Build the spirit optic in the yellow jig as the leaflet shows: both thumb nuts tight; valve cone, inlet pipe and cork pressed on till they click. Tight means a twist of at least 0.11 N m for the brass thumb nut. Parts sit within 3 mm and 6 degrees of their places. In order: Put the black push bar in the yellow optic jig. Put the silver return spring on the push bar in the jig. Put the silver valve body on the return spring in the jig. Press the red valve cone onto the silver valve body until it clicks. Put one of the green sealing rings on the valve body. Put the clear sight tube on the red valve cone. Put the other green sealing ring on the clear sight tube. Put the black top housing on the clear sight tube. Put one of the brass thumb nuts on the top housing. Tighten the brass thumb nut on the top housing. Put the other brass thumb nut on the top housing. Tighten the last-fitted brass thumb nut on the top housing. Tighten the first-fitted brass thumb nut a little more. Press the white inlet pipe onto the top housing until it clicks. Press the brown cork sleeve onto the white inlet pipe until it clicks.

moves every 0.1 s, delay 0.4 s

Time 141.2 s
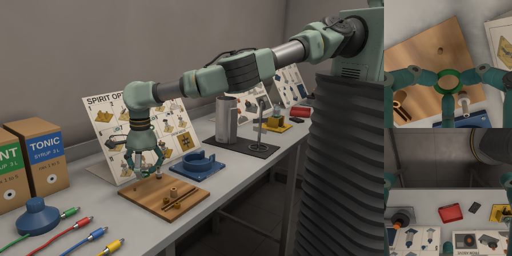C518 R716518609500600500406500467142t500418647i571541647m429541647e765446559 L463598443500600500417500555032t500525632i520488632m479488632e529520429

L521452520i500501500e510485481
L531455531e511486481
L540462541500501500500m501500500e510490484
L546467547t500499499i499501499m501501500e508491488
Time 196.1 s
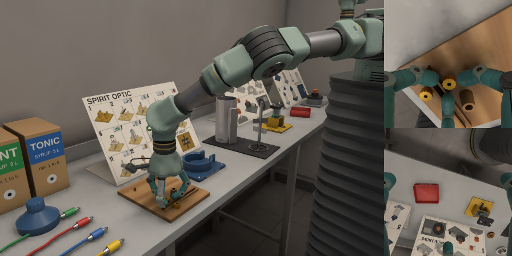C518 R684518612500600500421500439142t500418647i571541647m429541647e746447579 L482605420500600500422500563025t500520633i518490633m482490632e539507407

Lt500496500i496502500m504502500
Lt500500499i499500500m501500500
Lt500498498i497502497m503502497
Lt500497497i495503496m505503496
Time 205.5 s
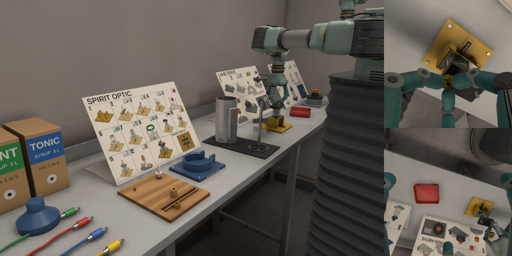C518 R684518612500600500421500439142t500418647i571541647m429541647e746447579 L600578588500600500491500600012t500514632i512494632m488494632e569501527

L501499498500570500500e503498501
L500500498500569500500
L500500498500569500500
L500500498500569500500
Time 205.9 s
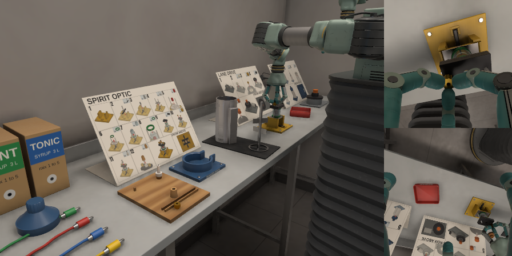C518 R684518612500600500421500439142t500418647i571541647m429541647e746447579 L600578588500600499560501580012t500514632i512494632m488494632e570498527

L500499497500570500500
L500499497500570500500
L500499497500570500500
L500500497500568500500
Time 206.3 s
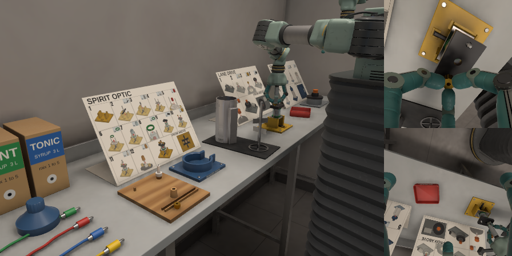C518 R684518612500600500421500439142t500418647i571541647m429541647e746446579 L600578588499600499600501498012t500514632i512494632m488494632e571497528

L500500498500560500500
L500500498500548500500
L500499498500530500500
hold
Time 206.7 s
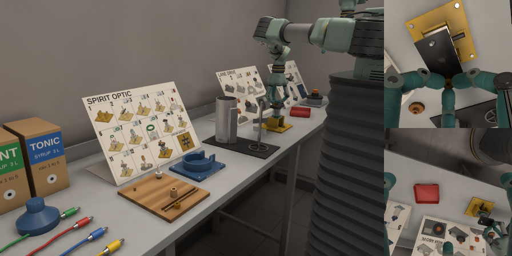C518 R684518612500600500421500439142t500418647i571541647m429541647e746446579 L601578588499600500565501424012t500514632i512494632m488494632e571494528

L500499498500505500500
hold
hold
hold
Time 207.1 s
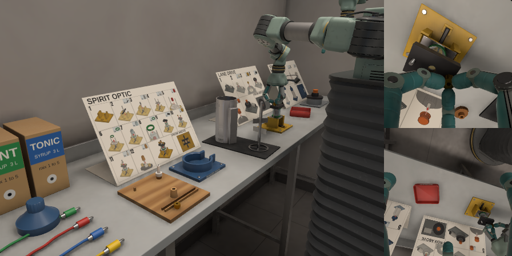C518 R684518612500600500421500439142t500418647i571541647m429541647e746446579 L601578588499600500526501403012t500514632i512494632m488494632e571493528

Lt500496497i496504497m505503496
Lt500498499i498501499m502501499
Lt500501500i501500500m499500500
Lt500502500i502499500m498499500
Lt500504500i503498500m497498500
Lt500505500i504498500m495497500
L500499498i504498500
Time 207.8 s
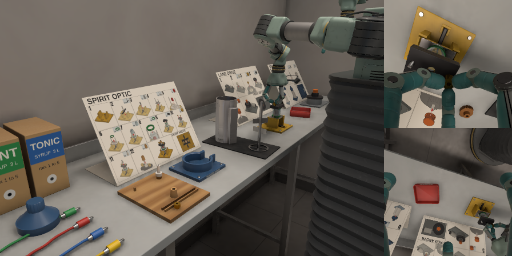C518 R684518612500600500421500439142t500418647i571541647m429541647e746446579 L601578588499600500524501403012t500514632i512493632m488493632e571493528

Li503498500
L500499498500497500500
L500499498500486500500
L500498498500471500500
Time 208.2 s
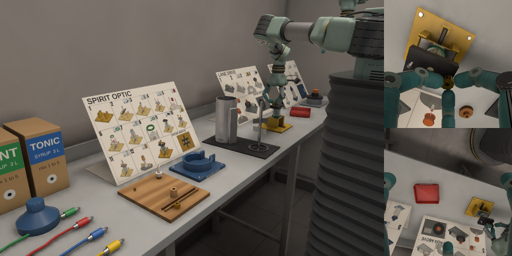C518 R684518612500600500421500439142t500418647i571541647m429541647e746446579 L601578588499600500524500403020t500519632i515492632m484491632e571493528

L500498498500453500500
L500498498500441500500
L500499498500434500500
L500499498500431500500
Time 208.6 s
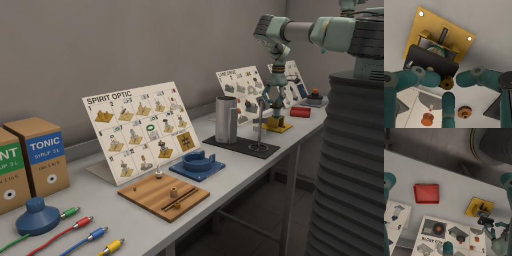C518 R684518612500600500421500439142t500418647i571541647m429541647e746446579 L601578588499600500533500406024t500520632i517490632m482490632e571494528

L499499499501430500500e498511499
L499498498501430500500
L500499498501431500500
L500498498500431500500
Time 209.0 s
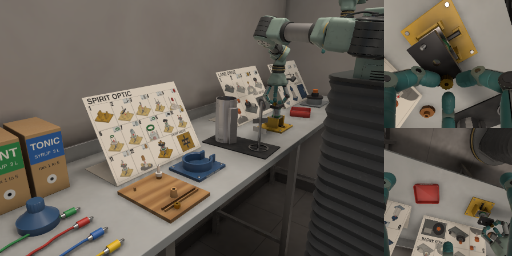C518 R684518612500600500421500439142t500418647i571541647m429541647e746446579 L601578588499600499586500450024t500520632i517490632m482490632e571495528

L500498498500430500500
L500499498500430500500
L500499498500430500500
L500499498500431500500
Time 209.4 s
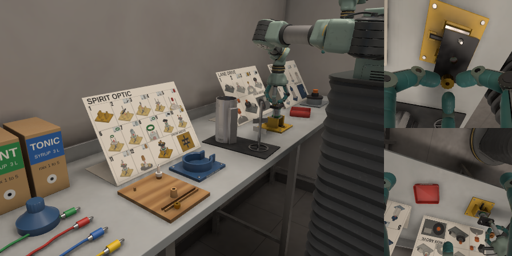C518 R684518612500600500421500439142t500418647i571541647m429541647e746447579 L601578588500600500595500531024t500520632i517490632m482490632e570498527

L500498498501430500500
L500499498501430500500
L500499498500430500500
L500499498500431500500
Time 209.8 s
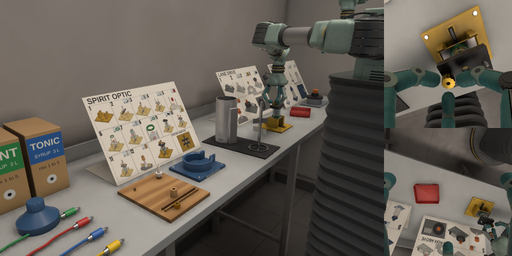C518 R684518612500600500421500439142t500418647i571541647m429541647e746447579 L601578588500600499539501592024t500520632i517490632m482490632e569500527

L500498499500431500500e501515500
L500499498500431500500
L500499498500430500500
L500498498500430500500
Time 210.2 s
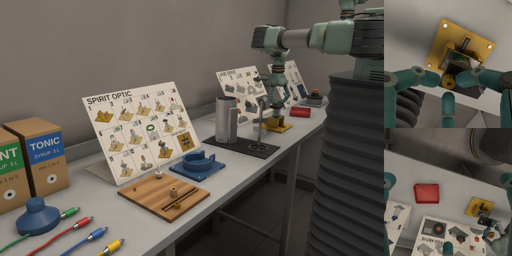C518 R684518612500600500421500439142t500418647i571541647m429541647e746447579 L601578587501600500457500590024t500520632i517490632m482490632e568503526

L500499498500430500500
L500499498500431500500
L500499498500431500500
L500498499500432500500
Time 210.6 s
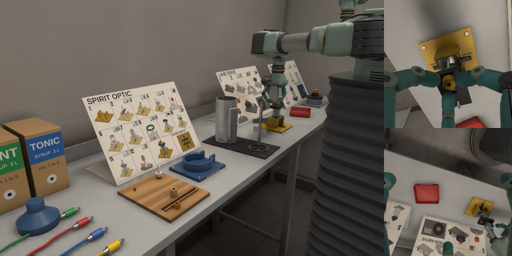C518 R684518612500600500421500439142t500418647i571541647m429541647e746447579 L601578588500600500404500528024t500520632i517490632m482490632e568508525

L500499498500440500500
L500499498500451500500
L500499498500469500500
hold
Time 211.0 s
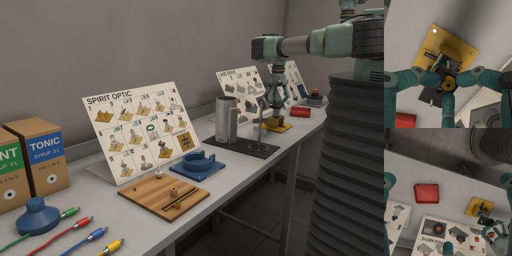C518 R684518612500600500421500439142t500418647i571541647m429541647e746447579 L601578588500600500415500447024t500520632i517490632m482490632e568512525

hold
hold
hold
Lt500494500i496502500m504502500
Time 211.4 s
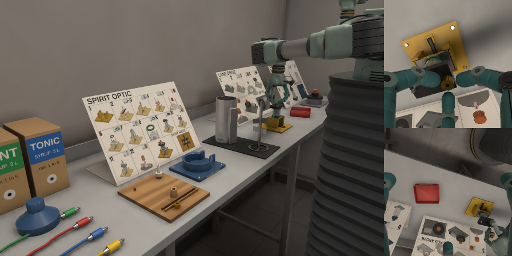C518 R684518612500600500421500439142t500418647i571541647m429541647e746447579 L600578587500600500455500411024t500520632i517490632m482490632e568515525

L500498499
Li496502500m504502500
Lt500496500i496502500m504502500
Lt500497500i496502500m504502500
Lt500501500i496502500m501500500
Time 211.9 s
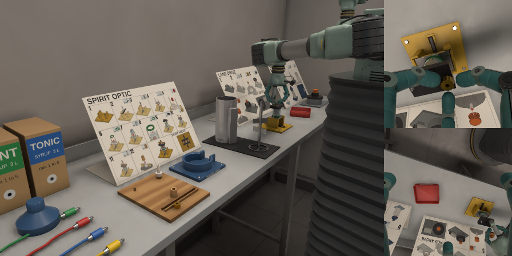C518 R684518612500600500421500439142t500418647i571541647m429541647e746447579 L601578588500600500457500410018t500516632i515491632m485492633e568515525

Lt500500499i498501498m502501498
Lt500498498i496503496m505503496
L499500498501507500500t500497498
L499499498501521500500
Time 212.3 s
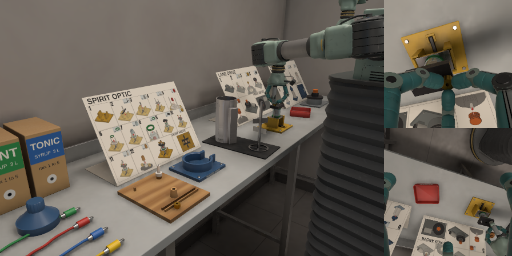C518 R684518612500600500421500439142t500418647i571541647m429541647e746447579 L601578588500600500456500410013t500514632i512493633m487493633e568515525

L499499498500538500500i495503497m506503497
L500499498500554500500t500496498i494503496m506504496
L500499499500563500500m507504496
L500499498500568500500
L500499498500569500500
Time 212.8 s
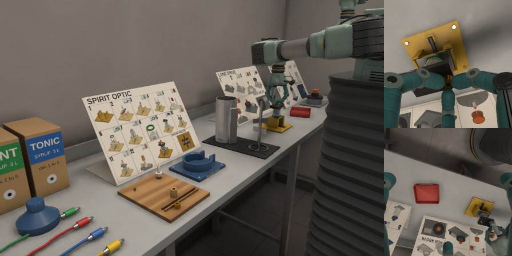C518 R684518612500600500421500439142t500418647i571541647m429541647e746447579 L601578588500600501444500417012t500514632i512493632m487493632e568514525

L500499498500570500500
L500499498500570500500
L500499498500570500500
L500500498500569500500
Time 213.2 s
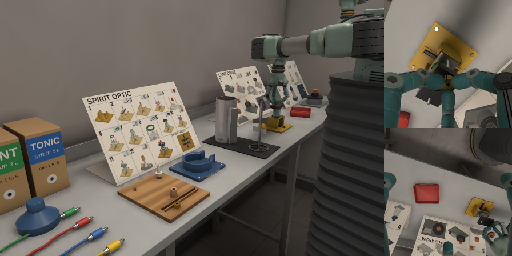C518 R684518612500600500421500439142t500418647i571541647m429541647e746447579 L600578588500600500401500489012t500514632i512493632m487493632e568509525

L500500498500569500500
L500499498500570500500
L500500498500570500500
L500500498500570500500
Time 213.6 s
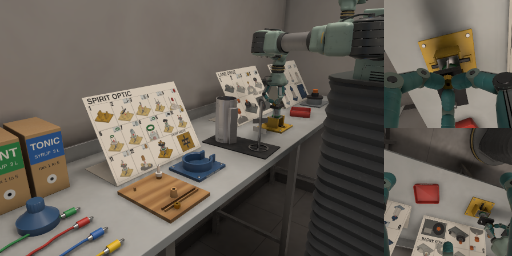C518 R684518612500600500421500439142t500418647i571541647m429541647e746447579 L600578588500600500419500559012t500514632i512493632m487493632e568504526

L500500498500570500500
L500500498500570500500t500495497m507504495
L500500497500569500500
L500500497500569500500
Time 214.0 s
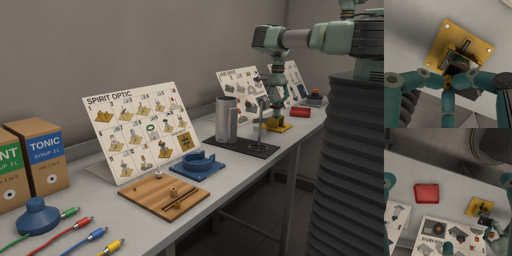C518 R684518612500600500421500439142t500418647i571541647m429541647e746447579 L600578588500600500501500600012t500514632i512493632m487493632e569501527

L500500497500570500500
L500500498500570500500
L500500498500570500500
L500500498500570500500
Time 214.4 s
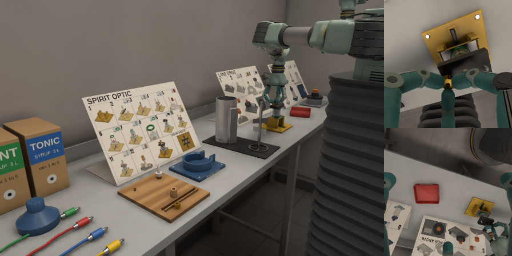C518 R684518612500600500421500439142t500418647i571541647m429541647e746447579 L600578588500600500568500573012t500514632i512493632m487493632e570498527

L500500497500570500500
L500500497500570500500
L500500498500569500500
L500500498500564500500
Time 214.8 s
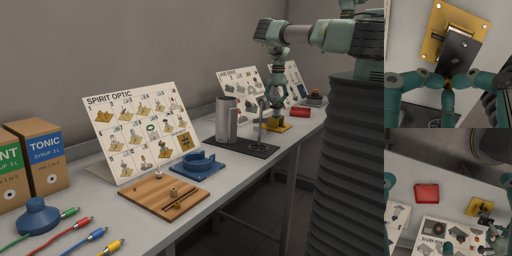C518 R684518612500600500421500439142t500418647i571541647m429541647e746447579 L601578588500600500600500498012t500514632i512493632m487493632e571496528

L499500498500556500500
L499500498500540500500
L499500498500522500500
hold
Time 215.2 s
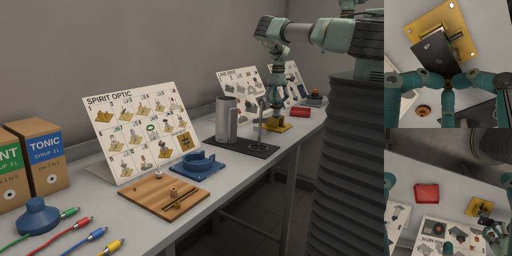C518 R684518612500600500421500439142t500418647i571541647m429541647e746447579 L601578588500600500565500424012t500514632i512493632m487493632e572494528

hold
hold
Lt500496497i495502497m505504496
Lt500499499i498501499m502501499
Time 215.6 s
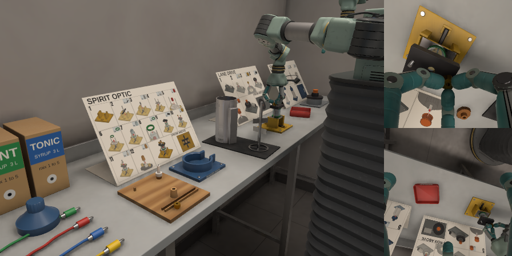C518 R684518612500600500421500439142t500418647i571541647m429541647e746447579 L601578588500600500525500403012t500514632i512493632m487493632e572493528

Lt500501500i501500500m499500500
Lt500502500i502499500m498499500
Lt500504500i503498500m496498500
L500499498t500505500i504497500m496497500
Lm497498500
hold
L500498498500498500500
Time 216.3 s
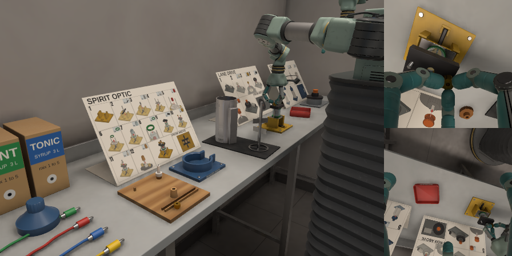C518 R684518612500600500421500439142t500418647i571541647m429541647e746447579 L600578588500600500525500403015t500516632i514493632m486492632e572493528

L500498498500486500500t500501501i501500501
L500498498500471500500e500508501
L500499498500454500500
L500499498500441500500
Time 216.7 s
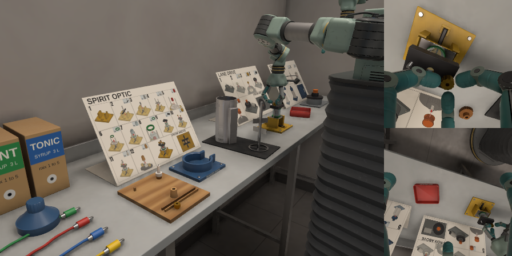C518 R684518612500600500421500439142t500418647i571541647m429541647e746447579 L600578588500600500525500403023t500519632i517490632m483490632e572493528

L500499498500434500500
L500499499500431501500
L500499498500430500500
L500498498501430500500
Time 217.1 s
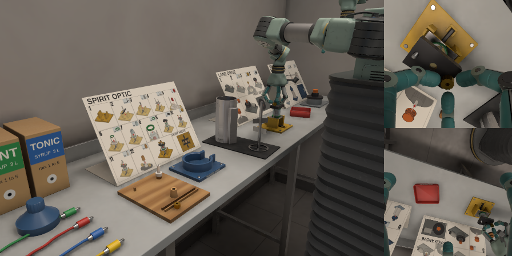C518 R684518612500600500421500439142t500418647i571541647m429541647e746446579 L601578588500600499567500426024t500520633i517490633m483490632e571495528

L500498498501431500500
L500498498500431500500
L500499498500430500500
L499499498500430500500
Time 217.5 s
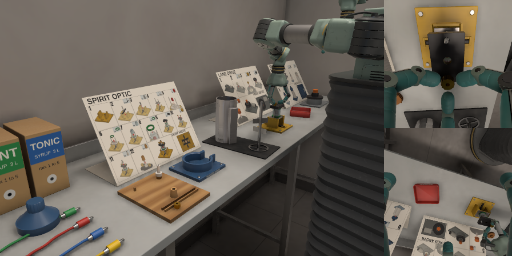C518 R684518612500600500421500439142t500418647i571541647m429541647e746447579 L601578588500600499600500500024t500520633i517490633m483490632e571497528

L500499498500430500500
L500499498500431500500
L500499498500431500500
L500498498500431500500e500512500
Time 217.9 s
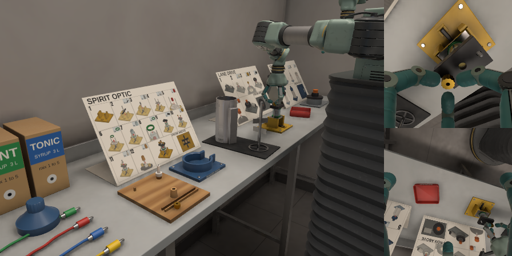C518 R684518612500600500421500439142t500418647i571541647m429541647e746447579 L600578588500600500558500582024t500520633i517490633m483490632e570499527

L500499498500430500500
L500499498500430500500
L500499498500430500500
L500499498500430500500
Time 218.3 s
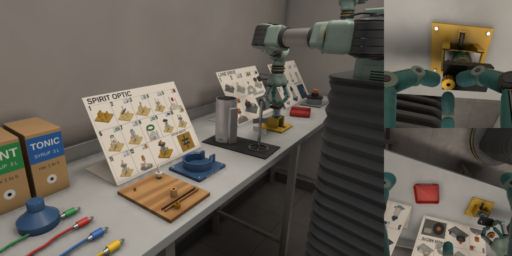C518 R684518612500600500421500439142t500418647i571541647m429541647e746446579 L600578588501600500488500599024t500520633i517490633m483490632e569502527

L500498499500430500500
L500499498500431500500
L500499498500431500500
L500498498500431500500
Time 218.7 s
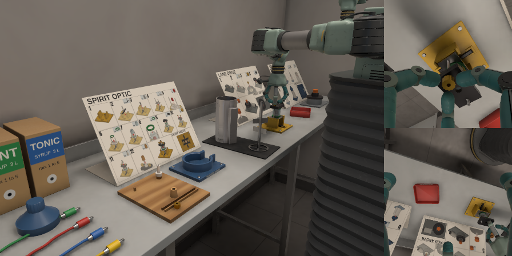C518 R684518612500600500421500439142t500418647i571541647m429541647e746446579 L600578588501600500412500547024t500520633i517490633m483490632e568505526

L500499498500430500500
L500498498500432500500e504518501
L500499498500440500500
L500499498500451500500
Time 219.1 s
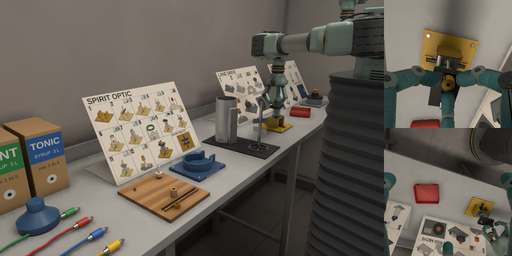C518 R684518612500600500421500439142t500418647i571541647m429541647e746446579 L601578588500600500406500466024t500520633i517490633m483490632e568509525

L500499498500469500500
hold
hold
hold
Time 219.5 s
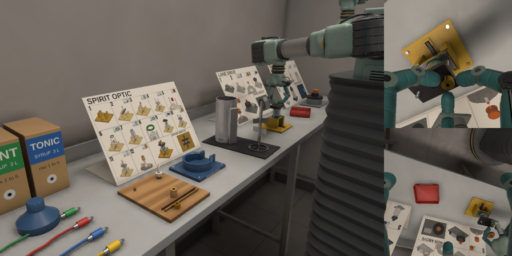C518 R684518612500600500421500439142t500418647i571541647m429541647e746447579 L600578588500600500450500413024t500520633i517490633m483490632e568515525

hold
L500498499t500494500i495502500m504502501
hold
Li495502500m504503500
Lt500496500i495503500m505503500
Lt500501500i495503500m505503500
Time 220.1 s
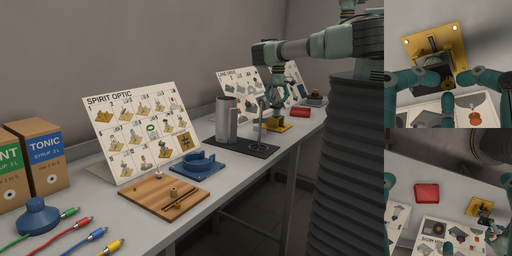C518 R684518612500600500421500439142t500418647i571541647m429541647e746447579 L601578588500600500456500410024t500520633i517490633m483490632e568515525

Lt500500499i498501499m502501499
Lt500497497i496502496m504502496
Li496502495m505502495
L499500498500507500500
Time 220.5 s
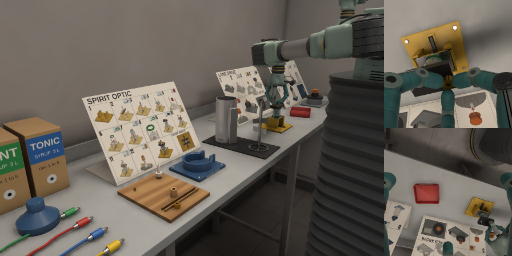C518 R684518612500600500421500439142t500418647i571541647m429541647e746447579 L601578588500600500456500410013t500515634i512493634m487493634e568515525

L499499498500521500500i496502497m504503497
L499499498500538500500
L500499498500553500500
L500499498500563500500t500497498i496504497m506503497
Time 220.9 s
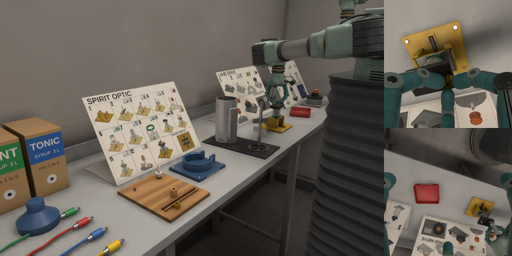C518 R684518612500600500421500439142t500418647i571541647m429541647e746447579 L601578588500600500454500411012t500514632i512493632m488493632e568515525

L500499498501568500500t500496498i495505496m507502496
L500499498501569500500
L500499498500570500500
L500499498500570500500
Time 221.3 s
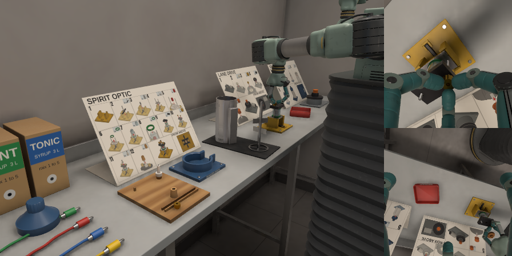C518 R684518612500600500421500439142t500418647i571541647m429541647e746447579 L601578588500600500409500458012t500514632i511492632m487494632e568511525

L500499498500570500500
L500499498500569500500
L500500498500569500500
L500500498500569500500
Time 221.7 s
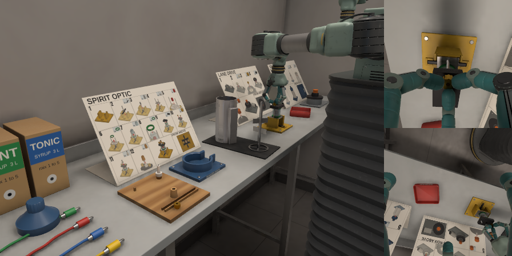C518 R684518612500600500421500439142t500418647i571541647m429541647e746447579 L601578588500600500405500531012t500514632i511492632m487494632e568507526

L500500498500570500500
L500500498500570500500
L500500498500570500500t500495497i495506496m508502496
L500500498500570500500
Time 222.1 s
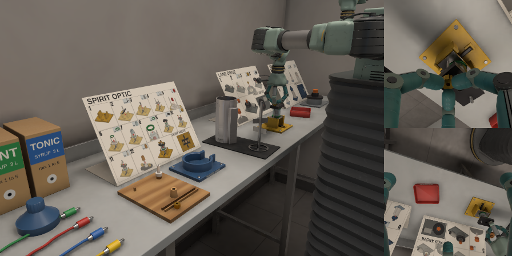C518 R684518612500600500421500439142t500418647i571541647m429541647e746447579 L601578588500600500459500591012t500514632i511492632m487494632e569503526

L500500498500570500500
L500500498500570500500
L500500498500569500500
L500500498500569500500
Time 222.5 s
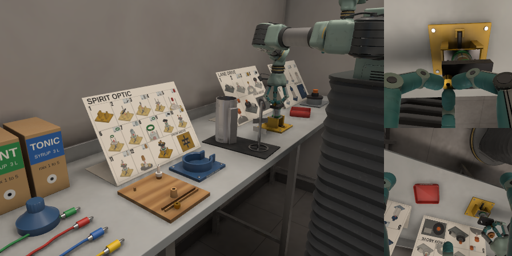C518 R684518612500600500421500439142t500418647i571541647m429541647e746447579 L601578588500600499542500591012t500514632i512492632m488494632e570499527

L500500498500570500500
L500500498500570500500
L500500498500570500500
L500500498500570500500
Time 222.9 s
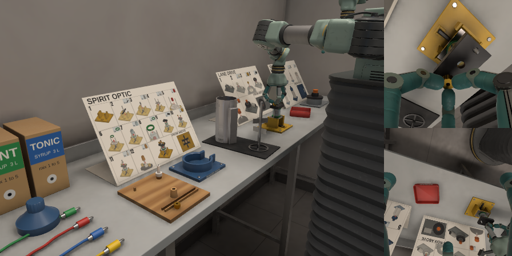C518 R684518612500600500421500439142t500418647i571541647m429541647e746447579 L600578588500600499596500529012t500514632i512492632m488493632e571497528

L500500498500570500500
L500500498500565500500i495507497m508501496
L500500498500556500500
L500500498500540500500
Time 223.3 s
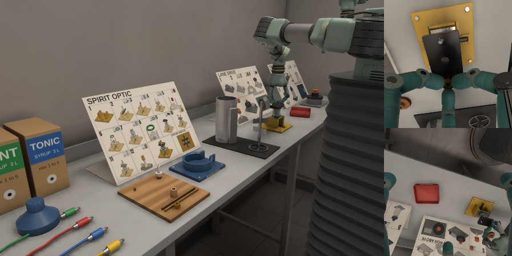C518 R684518612500600500421500439142t500418647i571541647m429541647e746447579 L600578588500600500585500448012t500514632i512492632m488493632e571495528

L500500498500522500500
hold
hold
hold
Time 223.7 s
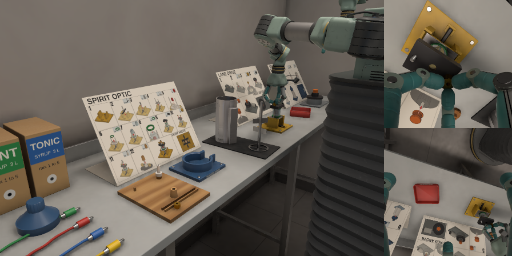C518 R684518612500600500421500439142t500418647i571541647m429541647e746446579 L600578588500600500532500405012t500514632i512493632m488493632e572493528

Lt500496497i496505497m505501497
Lt500499499i499502499m502500499
Lt500501500i501500500m499500500
Lt500502500i502499500m498499500
Lt500504500i503498500m496498500
Lt500505500i504497500m495497500
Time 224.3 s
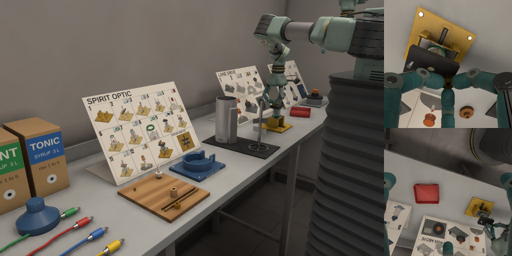C518 R684518612500600500421500439142t500418647i571541647m429541647e746447579 L600578588500600500524500403012t500515632i512493632m488493632e572493528

Li504498500
hold
L500498498500498500500
L500498498500486500500
L500498498500471500500
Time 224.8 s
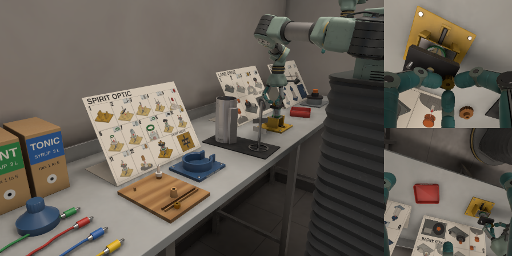C518 R684518612500600500421500439142t500418647i571541647m429541647e746447579 L600579588500600500525500403021t500519632i516491632m484491632e572493528

L500499498500453500500e501509502
L500499498500441500500
L500499498500434500500
L500498498501431500500
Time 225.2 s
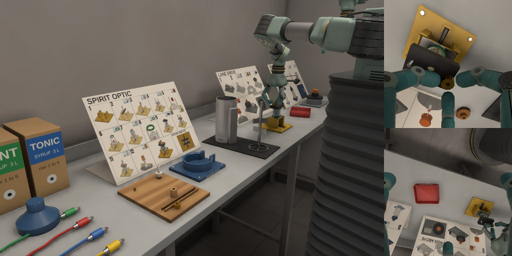C518 R684518612500600500421500439142t500418647i571541647m429541647e746447579 L600578588500600500539500408023t500520632i517490632m483490632e572494528

L500499498501430500500
L500499498500430500500
L500499498500431500500
L499499499500431500500
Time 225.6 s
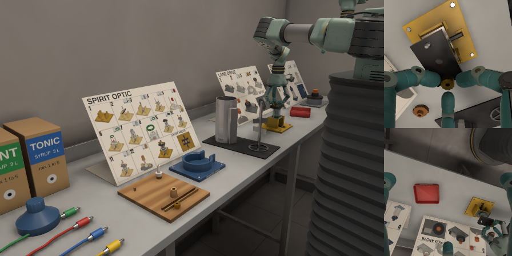C518 R684518612500600500421500439142t500418647i571541647m429541647e746447579 L600578588500600500595500469023t500520632i517490632m483490632e571496528

L500498498500431500500
L500498498500430500500
L500499498500430500500
L500499498500430500500e499513499
